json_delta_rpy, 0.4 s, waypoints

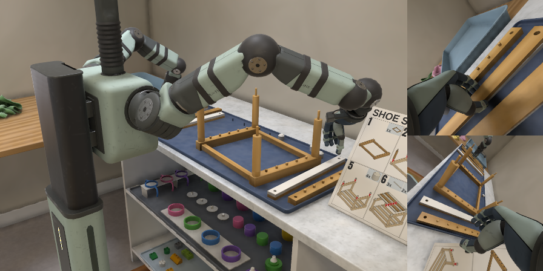R 464 -452 176, 0 0 -100, 44 90 0, 42, tips 13 12 104, 18 66 106, 4 67 105, -10 67 102. L 517 486 28, 4 1 -100, 0 -100 -1, 25, tips 13 -20 104, 18 -58 105, 3 -58 105, -10 -58 102. Base. Camera -428 -1072 634, 55 75 -38, 80 -60 -2

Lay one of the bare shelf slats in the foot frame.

{"right": {"position": {"x": 0.4, "y": -0.6, "z": 0.0}, "thumb": {"thumb_x": 0.0, "thumb_y": 0.2, "thumb_z": 0.2}, "index": {"index_x": 0.0, "index_y": 0.2, "index_z": 0.0}, "middle": {"middle_x": 0.0, "middle_y": 0.1, "middle_z": -0.3}, "ring": {"ring_x": 0.0, "ring_y": -0.2, "ring_z": 0.0}}, "left": {"position": {"x": -0.2, "y": 0.3, "z": 37.3}, "rotation": {"roll": -0.1, "pitch": -0.7, "yaw": -0.6}, "grip": 0.13, "thumb": {"thumb_x": 0.8, "thumb_y": -14.7, "thumb_z": -3.9}, "index": {"index_x": -0.4, "index_y": 8.0, "index_z": -1.9}, "middle": {"middle_x": 0.1, "middle_y": 4.6, "middle_z": -1.2}, "ring": {"ring_x": 0.2, "ring_y": 2.4, "ring_z": -0.4}}, "base": {"forward": 0.1, "left": 0.5, "turn_left": 0.0}}
